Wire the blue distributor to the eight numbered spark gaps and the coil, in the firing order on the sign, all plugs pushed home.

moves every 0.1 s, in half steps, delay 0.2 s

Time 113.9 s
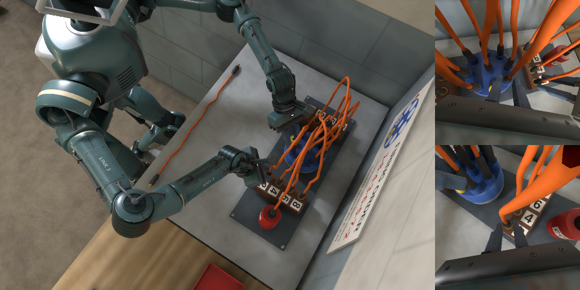C565 R547763350558581512520500402022e459695299 L567750370531581450415500447022e517703465

R437448490 L464450556
R427456484499494502500e430480469 L466456567503508500500
R426466478498486503500 L470466575506520499500e494480579
R436482471491478508500 L487480579512530497500e492488569
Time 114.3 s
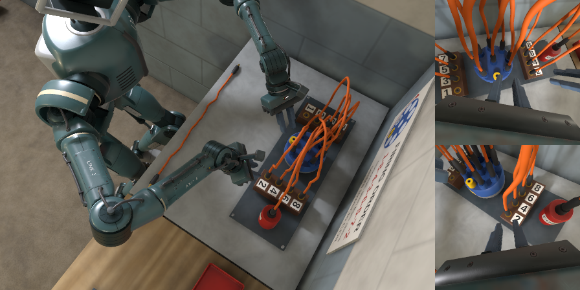C565 R534752347558581512522499403022e447690293 L560740381531581450414501449022e517698479

R446494466483470515500 L507494579522540492500e494490544
R454504462473468525500 L523506576535544487500
R458510460462468533500 L530514576546544483500
R452514471457470540500 L519522577555540482500
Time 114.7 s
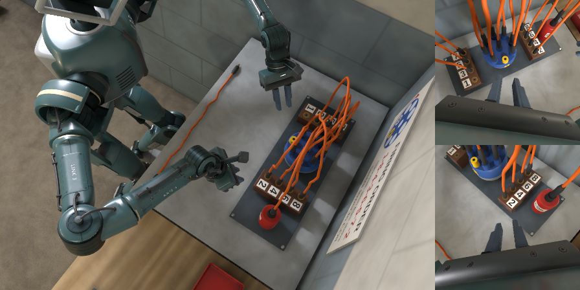C565 R522750340547588512541491409022e437689289 L561737397523587456404512474022e516695489

R441518485454474543500 L500528581559536482500
R424522504456476544500 L474532586561532484500e493468509
R407524522459480544500e559466535 L449534592559528485500
R398524535461482543500e567468544 L429538595560524488500
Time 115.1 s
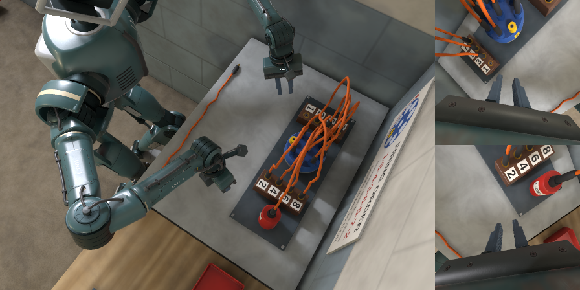C565 R510754337518598488563479425022e445683293 L560743415526596488404528509022e515690489

R393526544464484543500e578476556 L418542593557522491500
R392532548466486544500 L413550592556518496500
R395534551467488543500 L412552588556514496500
R399540549467490546500 L414560582561512496500
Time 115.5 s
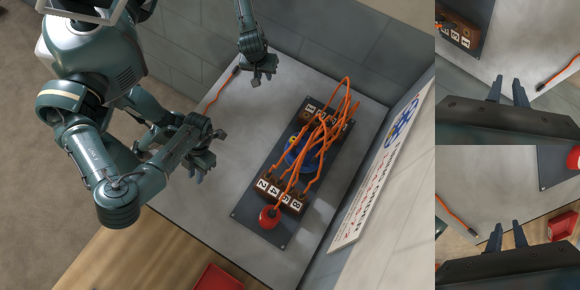C565 R487759345491592462578483439022e461678305 L544752434534591524410524537022e513685494

R409544543466494547500 L423566574561510496500
R423546537469496544500e587560600 L435572561556508496500
R445546528472496536500 L452570546549504495500
R465538519478498526500 L468558528535502494500
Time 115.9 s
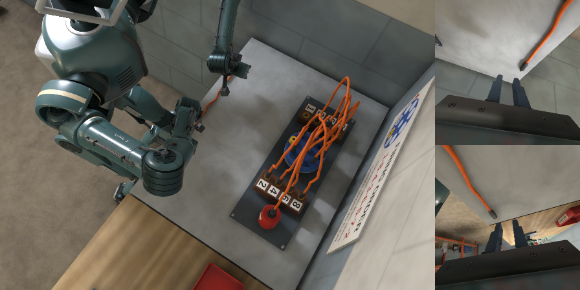C565 R467769354466572440585495447022e482687325 L527766450540572557414507551022e516691484

R480530510485500516500 L481542515522500494500
R491516505492500507500 L491522505511500496500
L497510500
R502500501500500500500 L500502500
